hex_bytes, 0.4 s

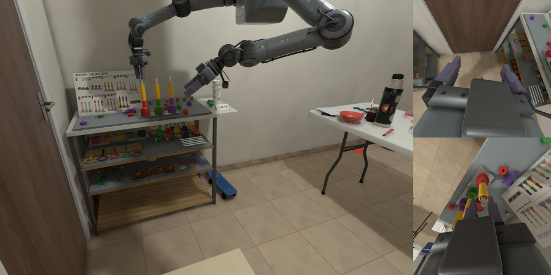R -410 232 1435, 0 100 0, -94 0 34, 27. L -77 202 923, -78 62 -6, -8 0 100, 94. Base. Camera 1326, 0 41 91, 100 0 0

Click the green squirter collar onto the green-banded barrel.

800800800800800800B598008008008008008000007986E395D
